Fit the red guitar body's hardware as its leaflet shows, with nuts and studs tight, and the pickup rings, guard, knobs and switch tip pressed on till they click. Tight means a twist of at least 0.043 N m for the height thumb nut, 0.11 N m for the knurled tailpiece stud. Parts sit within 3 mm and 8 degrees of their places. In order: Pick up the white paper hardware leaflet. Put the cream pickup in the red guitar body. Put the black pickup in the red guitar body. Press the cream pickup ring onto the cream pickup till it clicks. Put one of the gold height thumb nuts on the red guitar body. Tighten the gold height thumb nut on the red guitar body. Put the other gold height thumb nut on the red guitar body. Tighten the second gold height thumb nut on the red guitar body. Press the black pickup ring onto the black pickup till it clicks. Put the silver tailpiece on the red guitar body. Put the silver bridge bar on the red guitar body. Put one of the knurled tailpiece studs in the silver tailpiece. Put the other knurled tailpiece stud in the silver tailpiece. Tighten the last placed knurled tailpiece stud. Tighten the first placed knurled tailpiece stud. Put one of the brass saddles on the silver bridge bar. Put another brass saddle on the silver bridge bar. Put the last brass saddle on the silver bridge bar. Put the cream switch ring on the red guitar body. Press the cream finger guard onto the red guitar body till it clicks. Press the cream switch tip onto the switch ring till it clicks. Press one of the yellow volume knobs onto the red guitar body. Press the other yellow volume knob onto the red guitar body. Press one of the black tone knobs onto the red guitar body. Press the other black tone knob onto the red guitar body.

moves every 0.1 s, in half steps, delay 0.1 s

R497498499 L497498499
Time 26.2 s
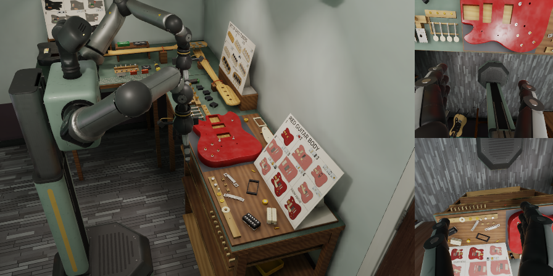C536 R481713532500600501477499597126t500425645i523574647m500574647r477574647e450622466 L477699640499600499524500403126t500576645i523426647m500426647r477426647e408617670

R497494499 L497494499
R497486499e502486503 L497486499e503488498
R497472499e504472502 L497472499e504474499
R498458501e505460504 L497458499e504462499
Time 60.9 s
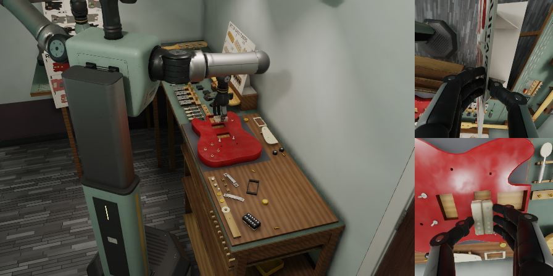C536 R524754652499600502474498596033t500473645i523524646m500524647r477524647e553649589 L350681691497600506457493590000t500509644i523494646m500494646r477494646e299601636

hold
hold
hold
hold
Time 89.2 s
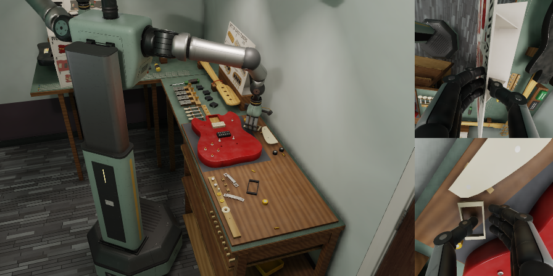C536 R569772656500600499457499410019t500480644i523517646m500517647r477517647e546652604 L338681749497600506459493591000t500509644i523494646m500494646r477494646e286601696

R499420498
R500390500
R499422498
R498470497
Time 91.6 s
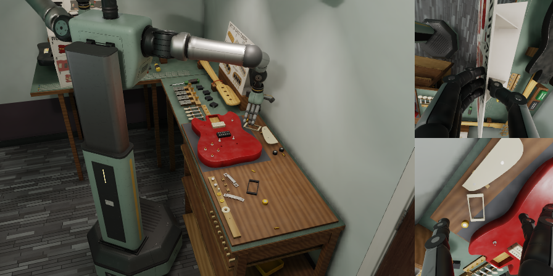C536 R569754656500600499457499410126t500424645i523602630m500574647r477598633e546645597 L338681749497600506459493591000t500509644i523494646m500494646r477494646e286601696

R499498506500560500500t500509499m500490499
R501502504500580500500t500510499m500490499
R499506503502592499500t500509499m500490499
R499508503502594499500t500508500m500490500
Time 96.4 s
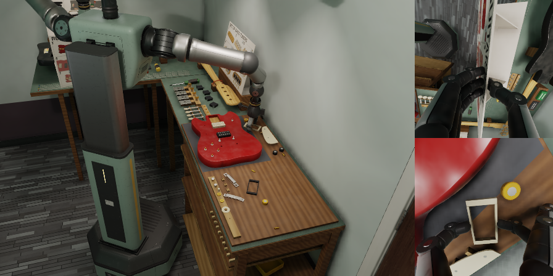C536 R570777662501600502546498589043t500469629i523600632m500530631r477603629e545658608 L338681749497600506459493591000t500509644i523494646m500494646r477494646e286601696

Ri500497502r500494505
Ri500497502r500494505
Ri500499501r500494505
R498498497i500499501r500494505
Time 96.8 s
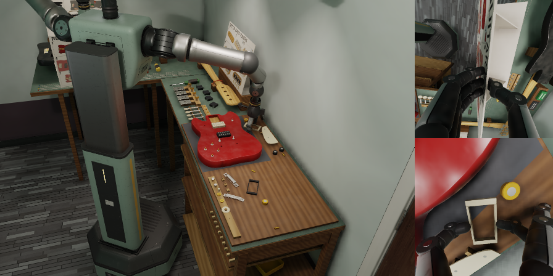C536 R570777662501600502546498589042t500469629i523596635m500528631r477598633e545658608 L338681749497600506459493591000t500509644i523494646m500494646r477494646e286601696

R498496497r500493505
R498492497
R499486498i500499501r500497502
R499478498r500497502
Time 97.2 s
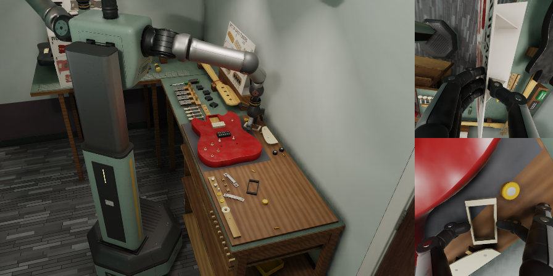C536 R570776662501600502546498589042t500468629i523595636m500528631r477592638e545657607 L338681749497600506459493591000t500509644i523494646m500494646r477494646e286601696

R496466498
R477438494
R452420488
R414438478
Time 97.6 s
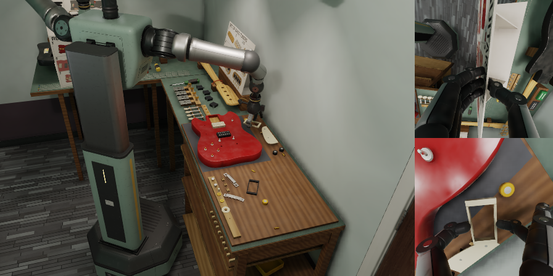C536 R568769662501600502546498589042t500468629i523594636m500528631r477589639e546654603 L338681749497600506459493591000t500509644i523494646m500494646r477494646e286601696

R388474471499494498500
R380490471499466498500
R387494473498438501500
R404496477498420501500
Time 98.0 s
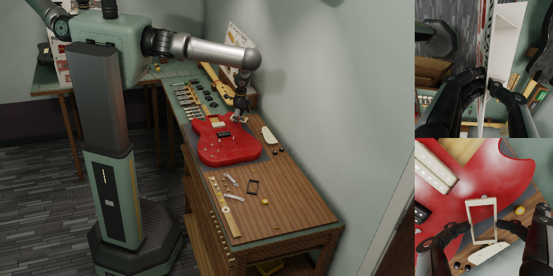C536 R546761657502600502536498593041t500469629i523594636m500527630r477589639e545648593 L338681749497600506459493591000t500509644i523494646m500494646r477494646e286601696

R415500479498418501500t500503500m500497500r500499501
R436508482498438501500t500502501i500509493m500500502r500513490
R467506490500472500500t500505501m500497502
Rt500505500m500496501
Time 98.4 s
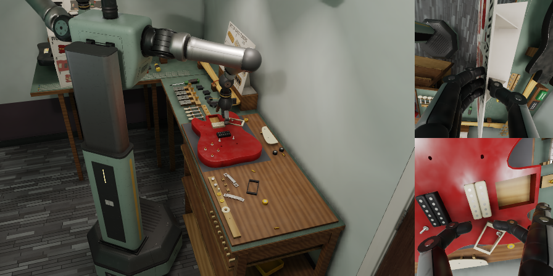C536 R528761653501600501483499598033t500472629i523596635m500522630r477592638e545648592 L338681749497600506459493591000t500509644i523494646m500494646r477494646e286601696

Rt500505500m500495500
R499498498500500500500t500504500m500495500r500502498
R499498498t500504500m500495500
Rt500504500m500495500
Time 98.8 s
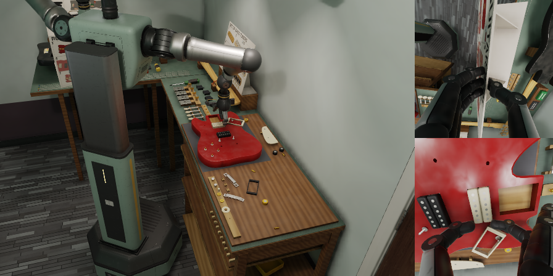C536 R527761652501600501480499598025t500476629i523601631m500518631r477602630e545648592 L338681749497600506459493591000t500509644i523494646m500494646r477494646e286601696

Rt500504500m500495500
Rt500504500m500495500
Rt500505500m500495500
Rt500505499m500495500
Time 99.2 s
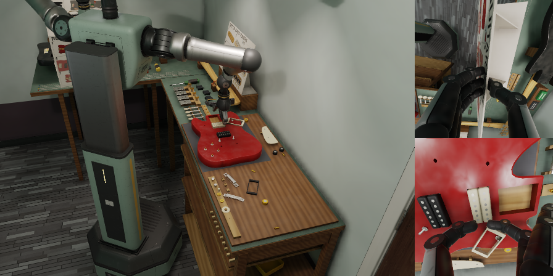C536 R527761652501600501479499598015t500480630i523601631m500513631r477603629e545648592 L338681749497600506459493591000t500509644i523494646m500494646r477494646e286601696

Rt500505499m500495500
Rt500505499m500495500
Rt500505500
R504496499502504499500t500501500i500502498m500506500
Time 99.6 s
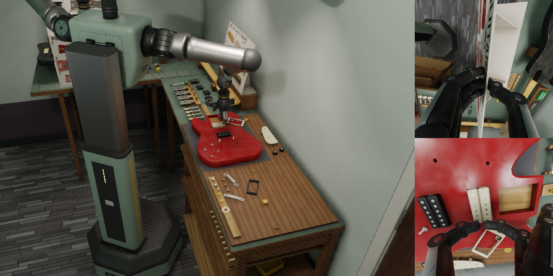C536 R527761652501600501479499598004t500485629i523601631m500507631r477603629e545648592 L338681749497600506459493591000t500509644i523494646m500494646r477494646e286601696

R521484503504516499500t500496500m500511500
R542476509508534502500t500491500m500513500
R561482513513558501500t500489501m500513500
R568494516516570502500t500488500i500503497m500512500
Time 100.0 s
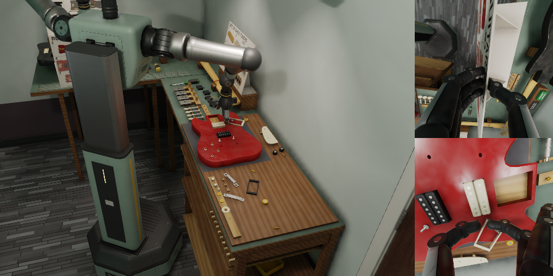C536 R531759654501600504492496600012t500484629i523601631m500514631r477603629e545646590 L338681749497600506459493591000t500509644i523494646m500494646r477494646e286601696

R559506514513556501500t500488500m500512500
R543514510509534499500t500488501m500511500
R519510504503516498500
R504502499
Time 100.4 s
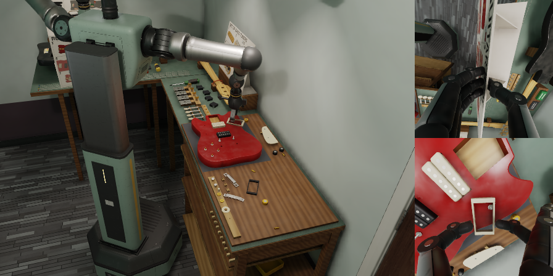C536 R544759657504599512532487594040t500471629i523601631m500528631r477603629e544644587 L338681749497600506459493591000t500509644i523494646m500494646r477494646e286601696

Rt500498500
hold
R499500498
R501510497498500501500
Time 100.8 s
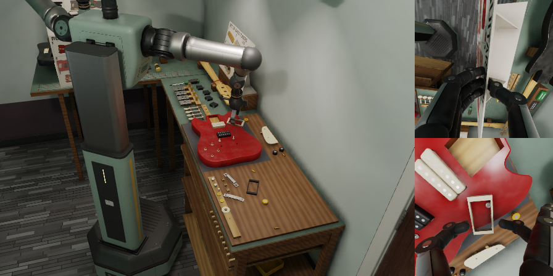C536 R545760657505599512534487593049t500466630i523601631m500532631r477603629e544645587 L338681749497600506459493591000t500509644i523494646m500494646r477494646e286601696

R502520499
R500524500498500501500
R499522498
R499516498
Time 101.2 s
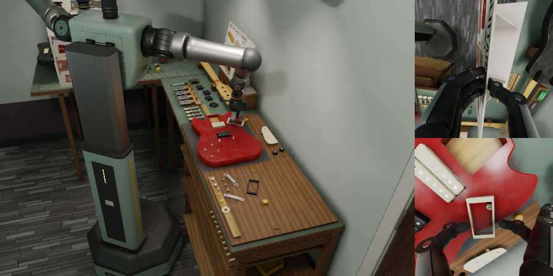C536 R545764657504599511534488593049t500466630i523601631m500532631r477603629e545647590 L338681749497600506459493591000t500509644i523494646m500494646r477494646e286601696

R499512498
R499506498
hold
Rt500499500
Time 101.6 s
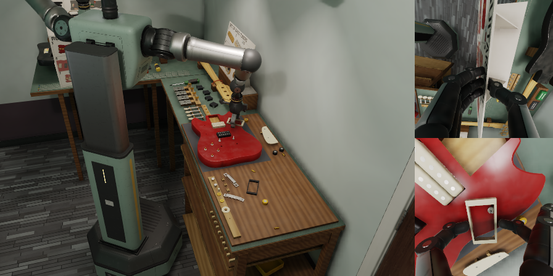C536 R545766657504599511534489593048t500467629i523601631m500532631r477603629e545648591 L338681749497600506459493591000t500509644i523494646m500494646r477494646e286601696

hold
Rt500501500i500502498m500498500
Rt500504500m500495500
hold
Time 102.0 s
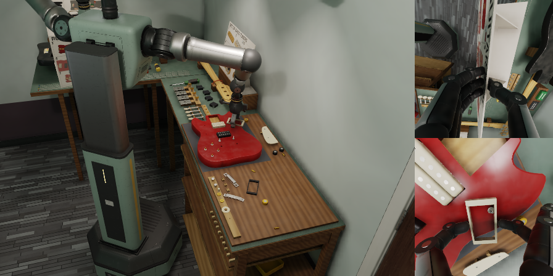C536 R545767657504599510534489594048t500467629i523600631m500532631r477603629e545648591 L338681749497600506459493591000t500509644i523494646m500494646r477494646e286601696

Rm500495500
Rt500501500m500496499
Rt500503499i500499500m500493498r500495504
Ri500497502r500494505
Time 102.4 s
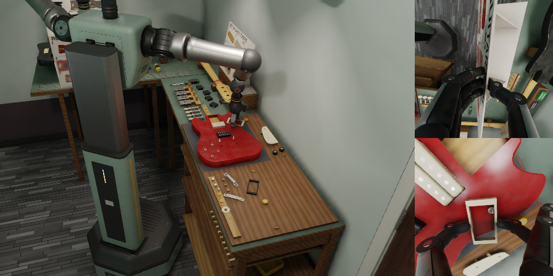C536 R545767657504599511534489594043t500468629i523600632m500529631r477602629e545648591 L338681749497600506459493591000t500509644i523494646m500494646r477494646e286601696

Ri500497503r500494505
Ri500499501r500494505
R499498498r500494505
R499496498i500499501r500493505
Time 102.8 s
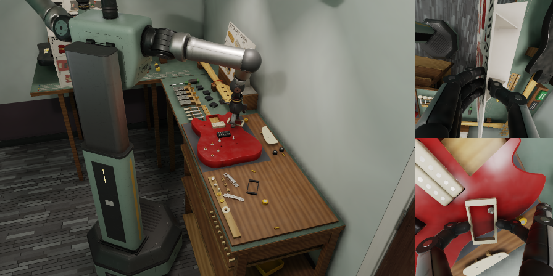C536 R545767657504599511534489593042t500468629i523595636m500528631r477595635e545648591 L338681749497600506459493591000t500509644i523494646m500494646r477494646e286601696

R499490498
R499486498r500498501
R501480497r500498501
R501474497
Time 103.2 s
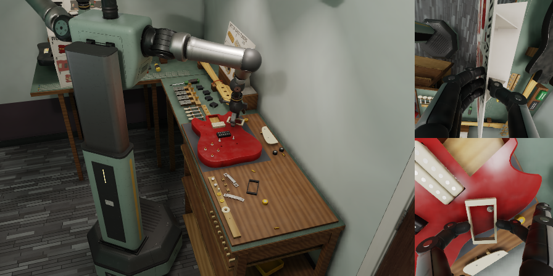C536 R545765657504599511534488593042t500468629i523594636m500528631r477589639e545647590 L338681749497600506459493591000t500509644i523494646m500494646r477494646e286601696

R499472498r500497501
R491474497500494500500
R468482488496474501500
R441492483491450501500
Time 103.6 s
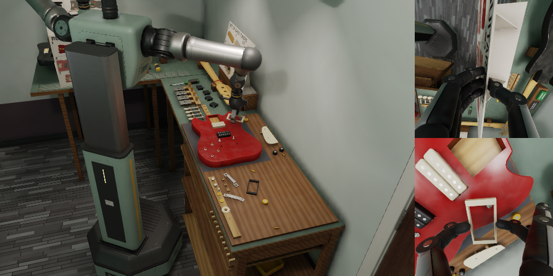C536 R544759657504599511530489595042t500468629i523594636m500528631r477586640e544645588 L338681749497600506459493591000t500509644i523494646m500494646r477494646e286601696

R426500479488432500500
R424506478488428500500
R436514479490446499500
R458518487494470499500
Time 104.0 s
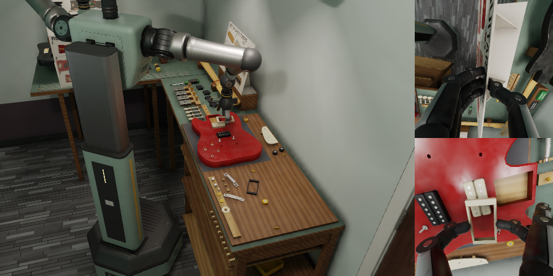C536 R528760653500600503483497598042t500468629i523594636m500528631r477586640e545646590 L338681749497600506459493591000t500509644i523494646m500494646r477494646e286601696

R477512491497486499500
R492504495
hold
hold
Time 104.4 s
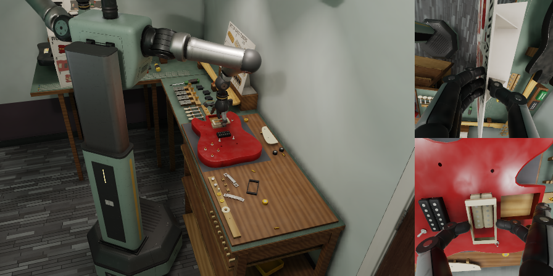C536 R524762651500600501474499596042t500468629i523594636m500528631r477586640e545649592 L338681749497600506459493591000t500509644i523494646m500494646r477494646e286601696

hold
hold
R500498500
R500500500
R500500500
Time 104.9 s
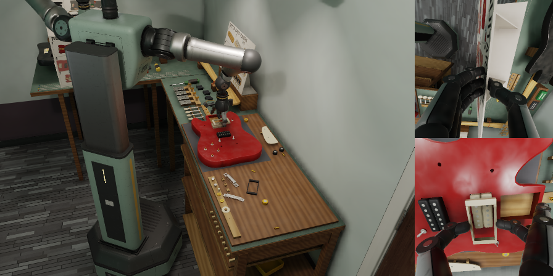C536 R524762651500600501474499597042t500468629i523594636m500528631r477586640e545649592 L338681749497600506459493591000t500509644i523494646m500494646r477494646e286601696

hold
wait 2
R495500496
R490500495499500498500
R487502494
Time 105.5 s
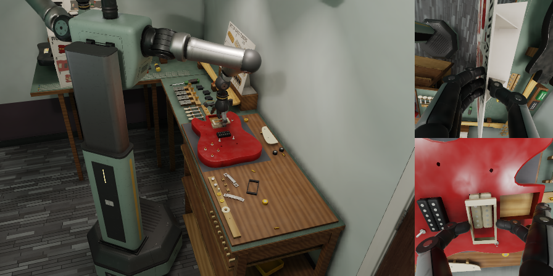C536 R524763651500600501474499597042t500468629i523594636m500528631r477586640e545649592 L338681749497600506459493591000t500509644i523494646m500494646r477494646e286601696

R490502495497498499500
R491502497
R493504497
R495506496
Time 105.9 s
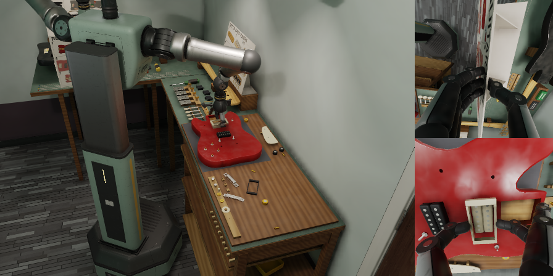C536 R522763651501600500473500596042t500468629i523594636m500528631r477586640e545650593 L338681749497600506459493591000t500509644i523494646m500494646r477494646e286601696

R499508498
R499510498
R501510497
R501510497
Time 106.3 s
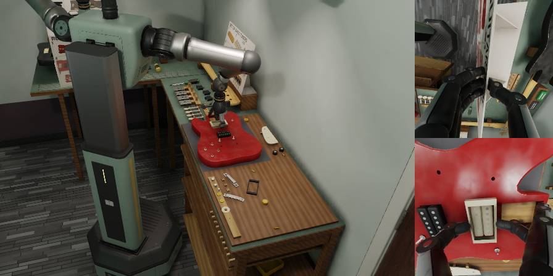C536 R521765651501600500473501596042t500468629i523594636m500528631r477586640e545651594 L338681749497600506459493591000t500509644i523494646m500494646r477494646e286601696

R499510498
R499510498
hold
hold
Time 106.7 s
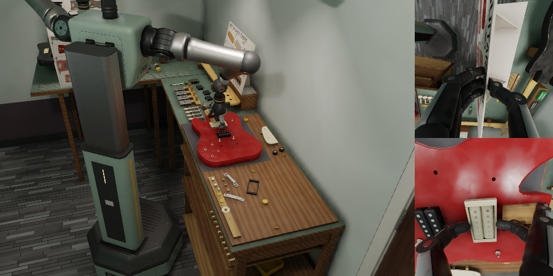C536 R521767651501600501474499596042t500468629i523594636m500528631r477588639e545651594 L338681749497600506459493591000t500509644i523494646m500494646r477494646e286601696

hold
R500500500500500500500
hold
hold
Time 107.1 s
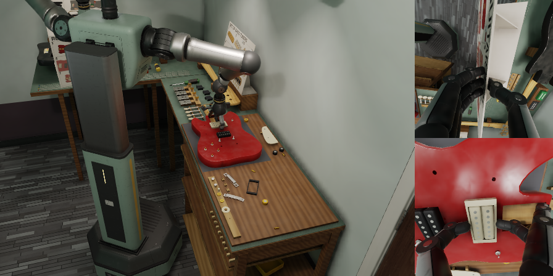C536 R521767651501600502474498596042t500468629i523594636m500528631r477587640e545651593 L338681749497600506459493591000t500509644i523494646m500494646r477494646e286601696

hold
hold
R499498498500500500500
hold
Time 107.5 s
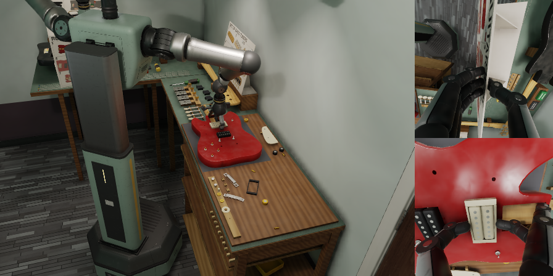C536 R521767651501600502473498596042t500468629i523594636m500527631r477587640e545651593 L338681749497600506459493591000t500509644i523494646m500494646r477494646e286601696

hold
hold
R501500497t500502499m500497499
R502504499496500501500t500501500m500499500
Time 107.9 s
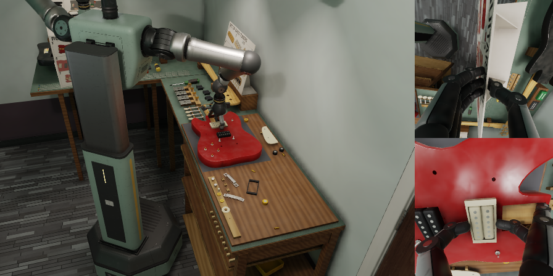C536 R521767651501600502473498596042t500468629i523594636m500527631r477587640e545651593 L338681749497600506459493591000t500509644i523494646m500494646r477494646e286601696

R502504499493500500500t500499500m500501500
Rr500499500
Rt500499500m500501500
Rt500499500m500501500
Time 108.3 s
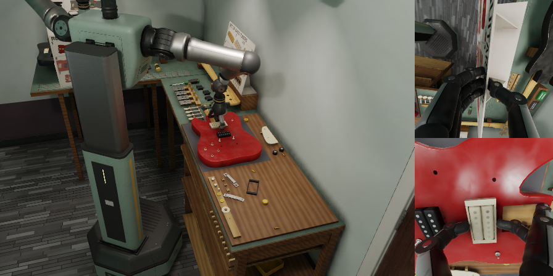C536 R521767651501600500473500596045t500467629i523594636m500529631r477588639e545652594 L338681749497600506459493591000t500509644i523494646m500494646r477494646e286601696

Rt500495503m500504500r500499501
Rt500491508i500502499m500508506r500505498
Rt500492510i500502498m500510509r500511494
Ri500509492m500507508
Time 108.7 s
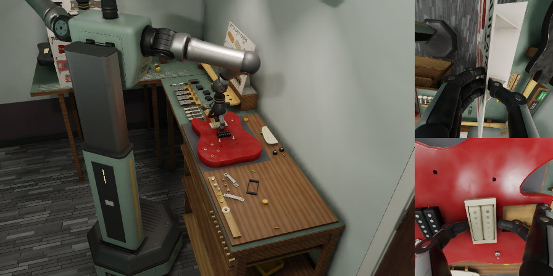C536 R521767651501600500473500596051t500464631i523595636m500533633r477588639e545652594 L338681749497600506459493591000t500509644i523494646m500494646r477494646e286601696

Ri500508493m500509507r500510492
Rt500493503i500508493m500511505r500505496
Rt500494501i500504496m500513505
Rt500496499i500504496m500515505
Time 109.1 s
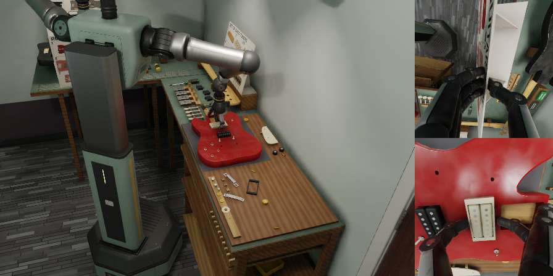C536 R521765651501600499473501596050t500464637i523599633m500531638r477601631e545652595 L337681749497600506459493591000t500509644i523494646m500494646r477494646e286601696

Rt500496498m500517505
Rt500495498i500504496m500519505
Rm500520505
Rt500498503m500521505
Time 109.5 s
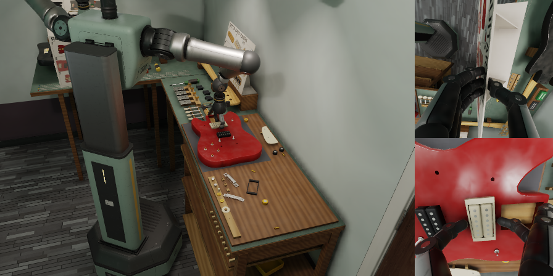C536 R521765651501600500473500596054t500461635i523598633m500532638r477602630e545651594 L338681749497600506459493591000t500509644i523494646m500494646r477494646e286601696

Rt500499504m500522505
Ri500504496m500523505
Rt500499503m500524504
Rm500525504
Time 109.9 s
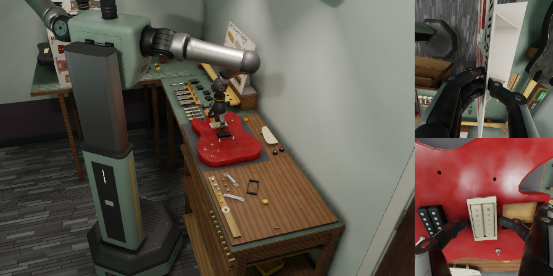C536 R522765650501600500473500596056t500461637i523598633m500534639r477602629e545651594 L338681749497600506459493591000t500509644i523494646m500494646r477494646e287601696

R501516502m500526503
R501512502t500497502i500506494m500527503
R499506503t500496501
R499494503i500504496m500527502
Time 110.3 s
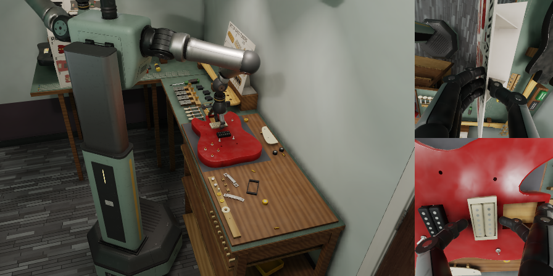C536 R522765650501600500473500596056t500462638i523598633m500535640r477602629e545651594 L338681749497600506459493591000t500509644i523494646m500494646r477494646e287601696

R499486503500488500500t500498500i500504496m500527501
R497478499499456498500m500495499
R495478496500424500500i500504496m500482498
R496486493500402500500m500481498
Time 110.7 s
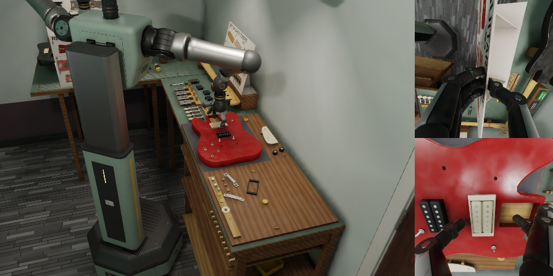C536 R522763651501600500466500594085t500458639i523598633m500561643r477602629e545650593 L338681749497600506459493591000t500509644i523494646m500494646r477494646e286601696

R498496494501394502500
R501500497501388502500
R501500497501388502500i500504496
R501500497500400500500
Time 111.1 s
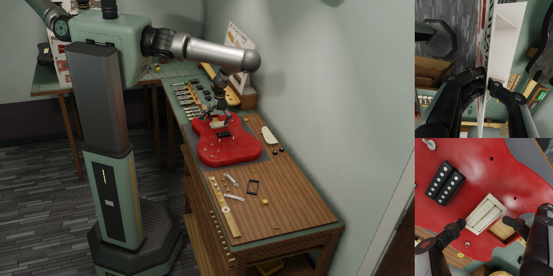C536 R521761650499600501407499536064t500459639i523598633m500540641r477602629e545649592 L338681749497600506459493591000t500509644i523494646m500494646r477494646e286601696

R501500497500416500500
R498504497500448500500
R498510497500476500500i500504496
R499518498500492500500i500506494
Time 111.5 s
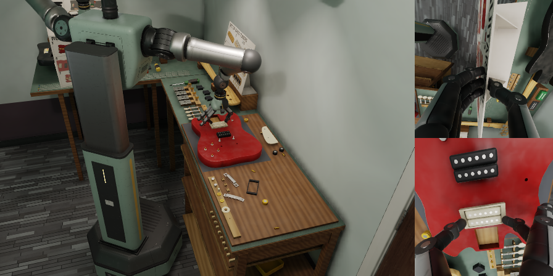C536 R521761650499600500402499480064t500459639i523598633m500540641r477602629e545649592 L338681749497600506459493591000t500509644i523494646m500494646r477494646e286601696

R499520498
R499520498
R499524498i500504496m500499501
hold
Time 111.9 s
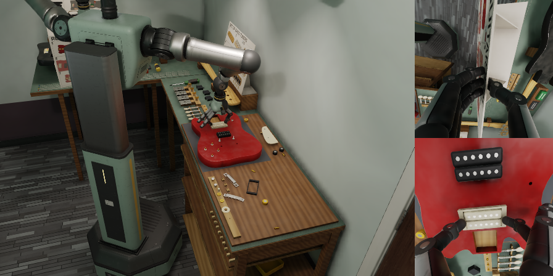C536 R521763650500600500403500474064t500459638i523599632m500540640r477602629e545650593 L338681749497600506459493591000t500509644i523494646m500494646r477494646e286601696

Rt500500502
Rm500499502
Rt500501503m500499503
R499516498i500504496
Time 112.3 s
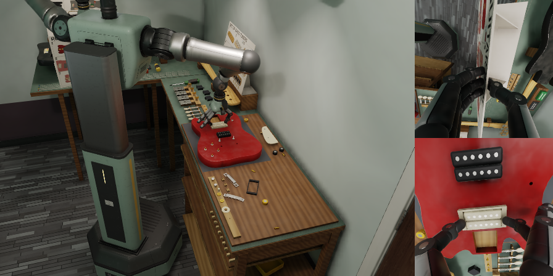C536 R521763650500600500403500474065t500458637i523599633m500540639r477602629e545650593 L337681749497600506459493591000t500509644i523494646m500494646r477494646e287601696

R499500498t500501503m500498503
R499486498
R502470499i500504496
R501456497m500500499
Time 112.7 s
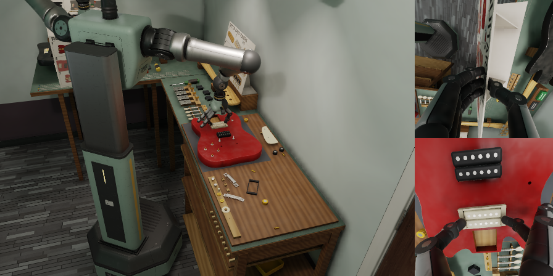C536 R521762650499600500403499474063t500459640i523598633m500539642r477602629e545650592 L338681749497600506459493591000t500509644i523494646m500494646r477494646e286601696

R498450497t500500499
R498454494i500504496m500501499
R499474496
Rt500500499
